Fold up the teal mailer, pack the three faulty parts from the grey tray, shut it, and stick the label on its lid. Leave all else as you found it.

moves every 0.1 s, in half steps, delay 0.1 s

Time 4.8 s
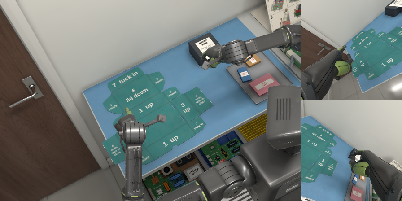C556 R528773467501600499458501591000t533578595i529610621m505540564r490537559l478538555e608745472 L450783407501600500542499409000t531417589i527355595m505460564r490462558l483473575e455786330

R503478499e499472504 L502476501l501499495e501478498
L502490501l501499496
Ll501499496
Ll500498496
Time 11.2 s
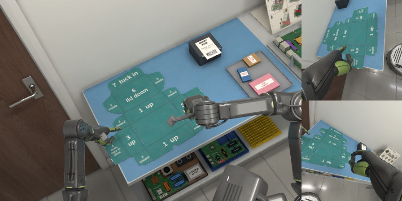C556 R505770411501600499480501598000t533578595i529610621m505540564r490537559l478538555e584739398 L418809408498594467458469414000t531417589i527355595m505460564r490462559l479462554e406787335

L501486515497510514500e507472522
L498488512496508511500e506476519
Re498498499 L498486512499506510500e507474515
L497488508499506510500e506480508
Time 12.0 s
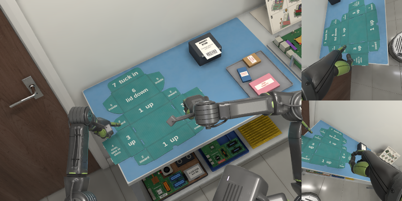C556 R504769411501600499480501598000t533578595i529610621m505540564r490537559l478538555e584739397 L416805413480591464455459420000t531417589i527355595m505460564r490462559l479462554e408776342

hold
hold
hold
hold
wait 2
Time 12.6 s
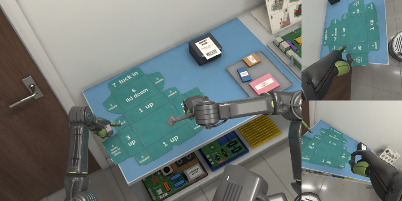C556 R505770411501600499480501598000t533578595i529610621m505540564r490537559l478538555e584739398 L416805413480591464455459421000t531417589i527355595m505460564r490462559l479462554e409776342

L503496497
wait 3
R501500496499500502500
R498504495494500504500
R491508490488500509500
R484514486481500512500e501512504
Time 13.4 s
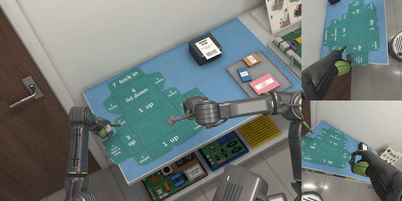C556 R504770410499600496480504598000t533578595i529610621m505540564r490537559l478538555e584739398 L416805413480591464455459420000t531417589i527355595m505460564r490462559l479462554e408776342

R478518479474502519500e503510503
R471518473466504524500e506516508
R467518467458506528500e507520511
R462514463451508531500e506524513
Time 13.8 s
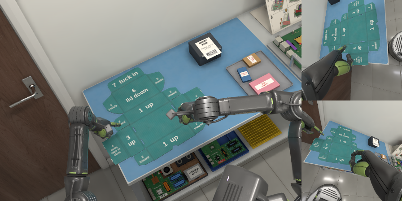C556 R497774404483595474480522595000t533578595i529610621m505540564r490537559l478538555e585742399 L416805413480591464455459420000t531417589i527355595m505460564r490462559l479462554e409776342

R457506459442512537500e508526513
R453494458435518541500e510530514
R450482461428524541500e509534516
R450464472420528542500e509536516
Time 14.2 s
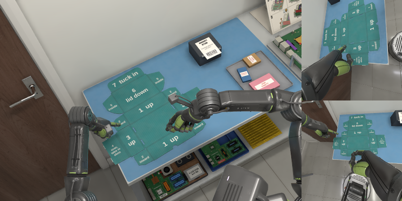C556 R485774394455567440480557579000t533578595i529610621m505540564r490537559l478538555e587748402 L416805413480591464455459421000t531417589i527355595m505460564r490462559l479462554e409776342

R451448489411534543500e512540515
R456438510403540542500e514546515
R463428538397544540500e516546514
R472426568389548537500e517546512
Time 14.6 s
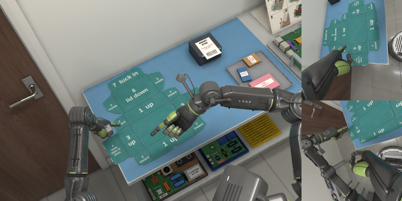C556 R473760394425501434472590533000t533578595i529610621m505540564r490537559l478538555e589756405 L416805413480591464455459421000t531417589i527355595m505460564r490462559l479462554e409776342

R483434602384552535500e518548510
R500450633380554534500e516548510
R518476661374556532500e521552507
R536510680372558531500e521554505
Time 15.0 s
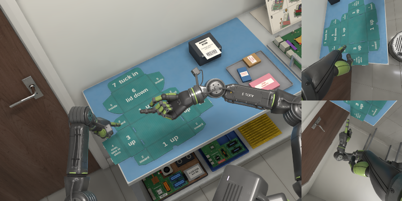C556 R469746421417445496449580468000t533578595i529610621m505540564r490537559l478538555e593765408 L416805413480591464455459421000t531417589i527355595m505460564r490462559l479462554e409776342

R554550689371560529500e515554505
R566574674376556528500e514546503
R565566629386544530500
R554554587396534529500
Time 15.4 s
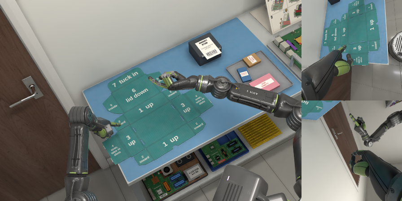C556 R482758463444466576417519447000t533578595i529610621m505540564r490537559l478538555e597776408 L416805413480591464455459420000t531417589i527355595m505460564r490462559l479462554e409776342

R550556562401530529500 L501498496
R547564546404530526500e507508498 Le501500504
R544570532409528523500
R538574518414526521500
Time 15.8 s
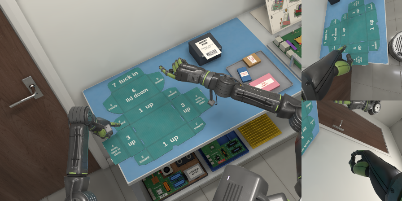C556 R493774477466523591409469474000t533578595i529610621m505540564r490537559l478538555e600778408 L416804413480591464455459420000t531417589i527355595m505460564r490462559l479462554e408776342

R537574504417524519500
R532568492422522517500
R527562482430520513500
R521556476437518512500
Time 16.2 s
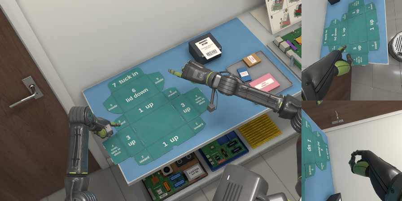C556 R501792477475569568413453515000t533578595i529610621m505540564r490537559l478538555e602779408 L416805413480591464455459421000t531417589i527355595m505460564r490462559l479462554e408776342

R518548472442516509500e504500501
R521546471447514505500e504498499
R524548473454514503500e504500501
R525548477460514501500
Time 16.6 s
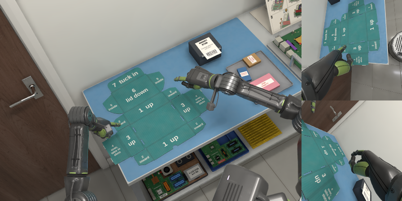C556 R504803471476589539419460542000t533578595i529610621m505540564r490537559l478538555e603780408 L416805413480591464455459421000t531417589i527355595m505460564r490462559l479462554e408776342

R522536480468512499500
R516526484477508498500
R510514489486504497500
R505504493
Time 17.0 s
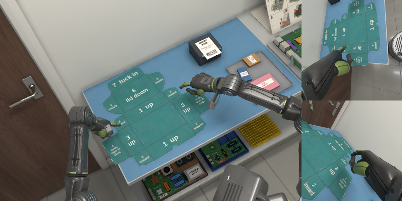C556 R509813465479596517423473558000t533578595i529610621m505540564r490537559l478538555e605781407 L416805413480591464455459420000t531417589i527355595m505460564r490462559l479462554e408776342

hold
R503498499500500500500
hold
hold
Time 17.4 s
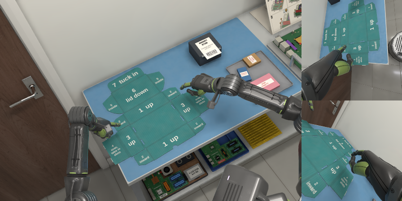C556 R509813465480597516423474559000t533578595i529610621m505540564r490537559l478538555e605781407 L416805413480591464455459420000t531417589i527355595m505460564r490462559l479462554e408776342

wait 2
R503496497
R504494495
hold
R503498499
hold
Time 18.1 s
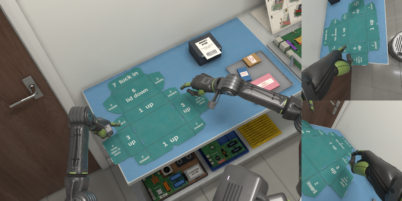C556 R509813464480597516423474559000t533578595i529610621m505540564r490537559l478538555e605781407 L416805413480591464455459420000t531417589i527355595m505460564r490462559l479462554e408776342

R503508499 L503508499
R503540499 L503540499
R503570499 L503568499
R503580499 L503578499
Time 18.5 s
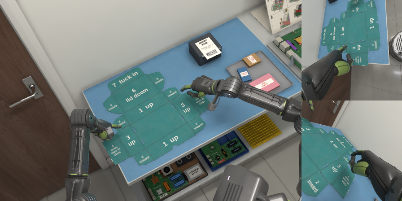C556 R509819465480597516423474559000t533578595i529610621m505540564r490537559l478538555e605783407 L416811413480591464455459421000t531417589i527355595m505460564r490462559l479462554e408778341

R504580499e501536496 L503578499e496524486
R504580499e498534495 L503578499e493522489
R503570497e495534496 L503570497
R501548496 L503548499
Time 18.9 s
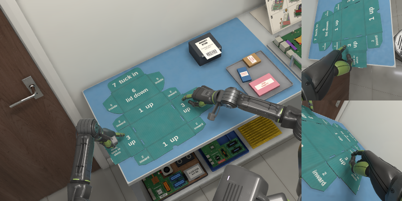C556 R510835465480597516423474559000t533578595i529610621m505540564r490537559l478538555e605792406 L416827413480591464455459421000t531417589i527355595m505460564r490462559l479462554e407784338

R503528499 L501528498
R503518499 L501518498
R501518498 L503514499
R501510498 L503510497499500502500i500498497
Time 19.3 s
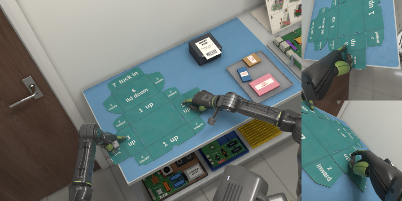C556 R510844465479597516423474559000t533578595i529611621m505540564r490537559l478538555e605796406 L416835413481592465455460420000t531417589i527354594m505460564r490462559l479462554e407787337

Ri500498501 Li501496495
Li502496493
Ri500497501 L502506501i503496493
R506508494i500497501 L508504496i502501501
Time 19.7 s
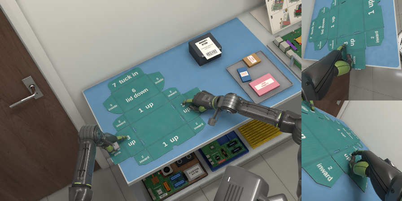C556 R509844465478596517424473559000t533578595i529611621m505540564r490537559l478538555e605797405 L416836413481592466455461420000t531417589i528350588m505460564r490462559l479462554e406787337

R521512478 L521506484i500509512
R534514463i500496502 L531508473i500512515
R543512456i501493503 L538508465i502512515
R546508455i501492503 L539508461i505513515
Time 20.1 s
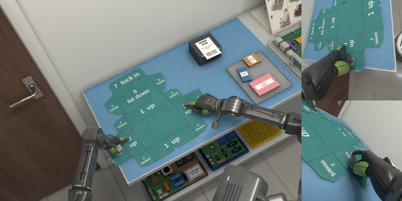C556 R514845460478596517424472559000t533578595i529617618m505540564r490537559l478538555e610798404 L420837411481593467455462419000t531417589i524351590m505460564r490462559l479462554e405787334

R545508456 L537510460i509513514
R542508458i500490504 L537510460i511513514
R542506458i499486505e545494480 L537512460i512512513
R543506456i499485506e543492479 L537512460i511512512
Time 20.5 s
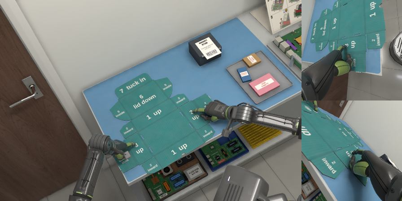C556 R522845451478596517424472559000t533578595i530617618m505540564r490537559l478538555e620799400 L428836404482593469456464418000t531417589i528355595m505460564r490462559l479462554e404787328

R543508456i499484506 L537514460i507514513
R543510456i500487505 L539514461i502510510
R543510456i500486505 L538514458i497508508
R543512456i499485505 L538514458i493506506
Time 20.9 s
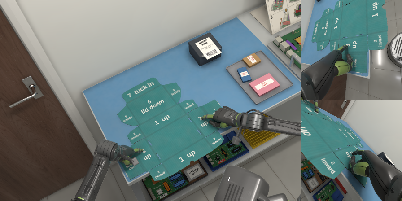C556 R531844442478596517424472559000t533578595i530614620m505540564r490537559l478538555e630798394 L435836397483594470456465417000t531417589i530357597m505460564r490462559l479462554e403787323

R544512454i499484505 L538514458i493505505
R539510461i498483505 L534514463i497507507
R525512477 L519512475i503510510
R513512492i497483505 Li511513514
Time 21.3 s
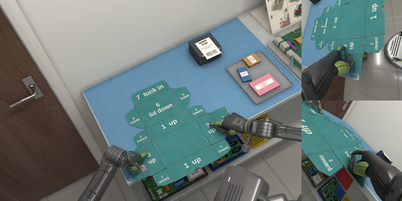C556 R537844435477596517424472558000t533578595i530613620m505540564r490537559l478538555e639798388 L442836391482593469455464418000t531417589i519354593m505460564r490462559l479462554e402786320

Ri497483505 Li512513514
Ri497482505 Li512511512
R507506498i497482506 L503506491i512512513
R507488498i497482506 L503486491i512513513
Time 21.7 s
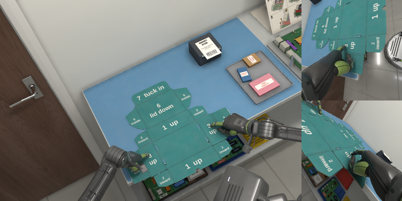C556 R538844434477596517424471558000t533578595i530612620m505540564r490537559l478538555e640798387 L442836391482594469456465418000t531417589i524355594m505460564r490462559l479462554e402786320

R503470492494500492500i498483505 L493474502490504503500i509513512
R486464474487500483500i498486503 L462480531503506497500i501503503
R469462455480498474500i499496501 L434488555515508493500i492494494
R461460448479498469500i501512497e436456554 L421494561519508490500i491491492
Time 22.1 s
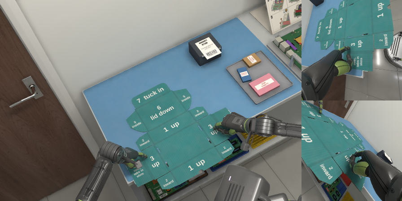C556 R537838430485598510422482560000t533578595i527593626m505540564r490537559l478538555e638794389 L437832395483594471452466419000t531417589i536365605m505460564r490462559l479462554e402786321

R462462446479498469500i502516496e431452552 L422498564521510488500i493494494
R464464447478498471500i502513496 L426506565524510487500i497497496
R462470444480496474500 L431516565524508487500
R465486430487494483500 L432526565524508487500e508514531
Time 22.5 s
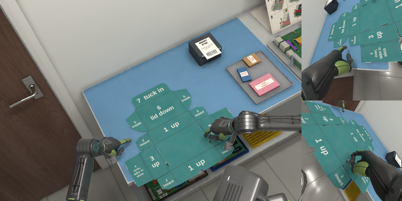C556 R530832419505600496420507559000t533578595i529608622m505540564r490537559l478538555e624785400 L422833409491598485445482419000t531417589i527357598m505460564r490462559l479462554e402787323

R467504414494494492500 L439534564524508487500
R470514405499494497500 L463540563521508488500
R475516415500494500500 L485540554518508491500
R487518453 L496522530510504495500
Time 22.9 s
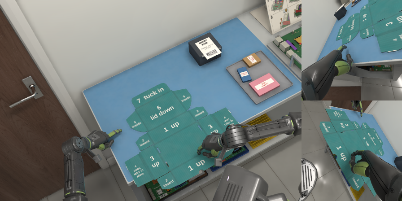C556 R522832399515598491418517554000t533578595i529610622m505540564r490537559l478538555e612783405 L410843426503600502438504421000t531417589i527357597m505460564r490462559l479462554e405792332

R496518488
R500516500 L503496499502500501500
R502516501
R502518501
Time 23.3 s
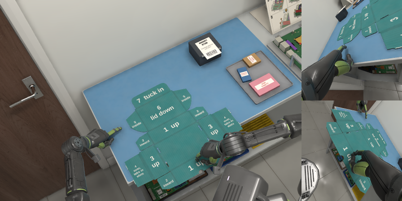C556 R520836396515598491417517554000t533578595i529610622m505540564r490537559l478538555e608786406 L410845428505600505438507422000t531417589i527357597m505460564r490462559l479462554e407795335

R501520503
R499518502
R499516502
hold
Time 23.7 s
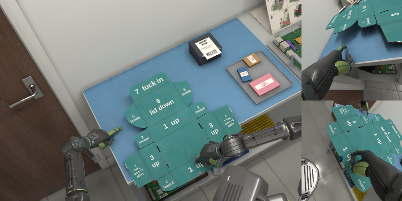C556 R520840396515599491417517554000t533578595i529609622m505540564r490537559l478538555e609789406 L410845428505600506438507422000t531417589i527357597m505460564r490462559l479462554e407795335

Ri500501499
R503498499
hold
hold
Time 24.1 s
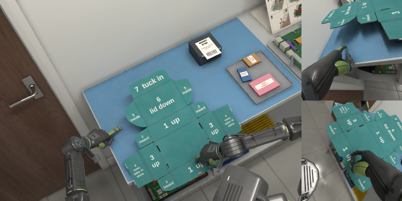C556 R520841397515599491417517554000t533578595i529609621m505540564r490537559l478538555e608790406 L410845428505600506438507422000t531417589i527357597m505460564r490462559l479462554e407795335

L534496499
Ri499500500 L565498502503500499500
L570500512506504496500
Ri499500501 L563498524510508491500
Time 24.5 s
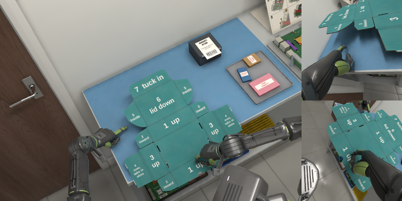C556 R520841397514599491417517554000t533578595i529609621m505540564r490537559l478538555e609790406 L418845429505600507437508423000t531417589i527357597m505460564r490462559l479462554e407795334

L559498536515512488500
L556500541518514485500
Ri500501500 L554498540519514481500
L553496538522514480500e522528529
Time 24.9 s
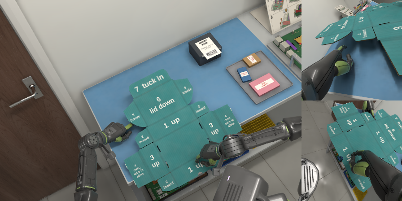C556 R520841397515599491417517553000t533578595i529609622m505540564r490537559l478538555e609790406 L432845437517597517432524430000t531417589i527357597m505460564r490462559l479462554e409800338

Ri500502499 L549494534523514478500e524530528
R503496497i500501499e500492500 L545494529521510478500e523530525
R510484495500498500500e504484499 L528496516514506486500
R516472491500496500500
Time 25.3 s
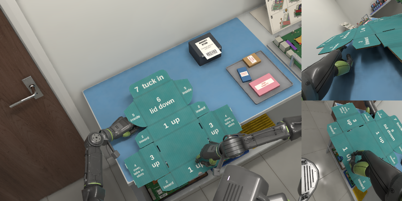C556 R520841397515599491417517554000t533578595i529610622m505540564r490537559l478538555e609789406 L442844444533590528432543441000t531417589i527357597m505460564r490462559l479462554e414806344

R520464486500494500500
R517464489501496503500 L503496497i500501502
R495476509507504511500 Li500503504
R471488528514512522500 Li500503505
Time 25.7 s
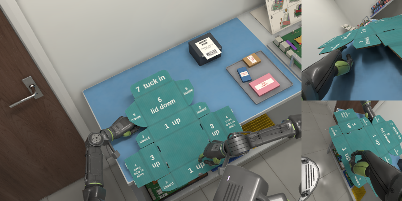C556 R523833395513599492416515551000t533578595i529610621m505540564r490537559l478538555e612785405 L443844445535589529432546442000t531417589i527357598m505460564r490462559l479462554e415807344

R460494537516516527500 Li501501502
R458498536518516527500 Li501498498
R457502532520516526500 Li501495494
R458510528521518524500 Li500495493
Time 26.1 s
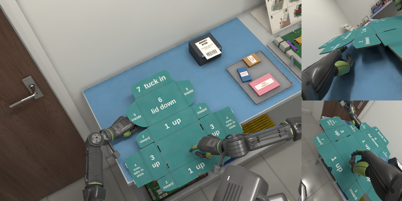C556 R513833404494600505421492561000t533578595i529610621m505540564r490537559l478538555e611789405 L443844445535589529432546442000t531417589i527358599m505460564r490462559l479462554e415807344

R458514528521518524500 Li499495493
R460516524520516522500e469544498 Li499495493
R476524515514510514500e478532496 Li499495493
R494532504 Li500495493
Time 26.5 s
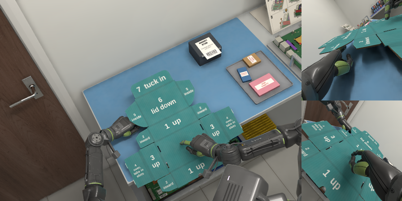C556 R504836409480596519432473568000t533578595i529610621m505540564r490537559l478538555e605799405 L443844445535589529432546442000t531417589i526354595m505460564r490462559l479462554e415807344

R503534499 Li501496493
R504534499 Li502498496
R503538499 Li502500500
R503540499i500496502 Li502500501
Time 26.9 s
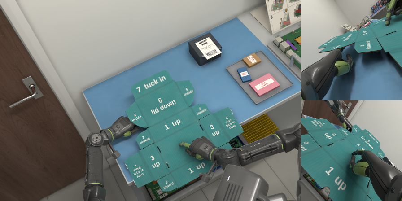C556 R503842410478595523433468568000t533578595i529613620m505540564r490537559l478538555e605804403 L443844445535589529432545442000t531417589i527350588m505460564r490462559l479462554e415807344

R503532499497502497500i500495502 Li502501501
R502524501i500491504 Li501502503
Ri500489505 Li499506508
Ri501487505 Li497508510
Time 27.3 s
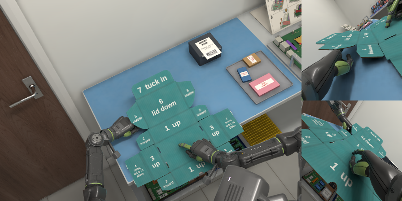C556 R503846410475594524435465567000t533578594i528618618m505540564r490537559l478538555e606808402 L443844445535589529432546442000t531417589i529353592m505460564r490462559l479462554e415807345

Ri501487505 Li496506507
Ri501486505 Li496503503
Ri500485506 Li497499498
Ri500485506 Li499496494
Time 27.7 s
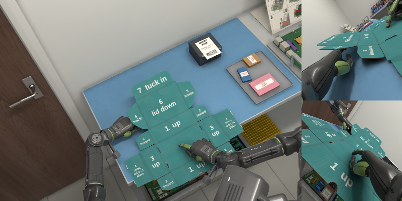C556 R502846410475594524435465567000t533578594i529616619m505540564r490537559l478538555e606808402 L443844445535589529432546442000t531417589i524360601m505460564r490462559l479462554e415807345

Ri500484506 Li503494492
Ri500485505 Li506492490
Rt499500501i500484506 Li508493491
Ri500483506 Li508497496
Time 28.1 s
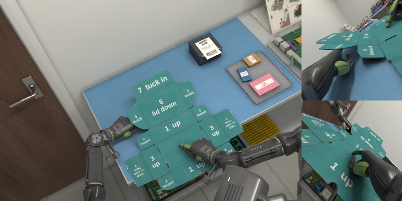C556 R502846411475594525435465567000t533578594i529615619m505540564r490537559l478538555e606808402 L443844445535589529432546442000t531417589i527353592m505460564r490462559l479462554e415807345

Ri500483506 Li505502503
Rt500499501i500482506 Li500508511
Ri500482506 Li495512514
Rt500498502i500482506 Li490509510
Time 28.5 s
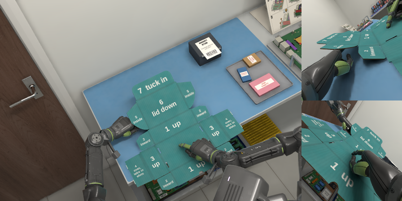C556 R502846411475594525435465568000t532579594i529613620m505540564r490537559l478538555e605808402 L443844445535589529432546442000t531417589i531356597m505460564r490462559l479462554e415807345

Li494501501
Ri499482505 Li499495494
Rt500498502i499482505 L509490493500508500500i503492490
Ri499481505 L521482482503524499500i505492490
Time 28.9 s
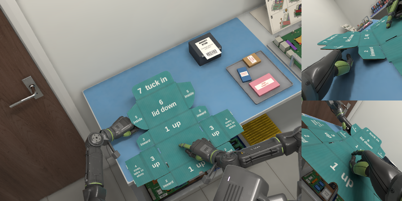C556 R502845411475594525435465568000t533578594i529613620m505540564r490537559l478538555e605808402 L443844445535589529432546443000t531417589i525359600m505460564r490462559l479462554e415807345

Ri499480505 L531472473502532501500i507492488
Ri499479505 L535466468499534504500i507495492
L537468462497532509500i506499499
Ri498479505 L540474459495530513500i502505508
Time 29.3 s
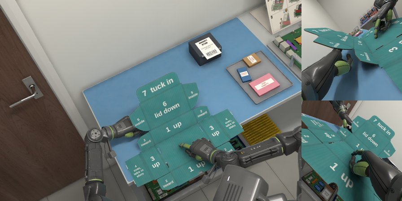C556 R502845411475594525435465568000t533578595i529612621m505540564r490537559l478538555e605808402 L449838438540589520420545460000t531417589i530351588m505460564r490462559l479462554e416806347

Ri498479505 L533480461495526515500i498506509
Ri498478505 L517490476496514511500i494511514
Li495510511
Li497506506
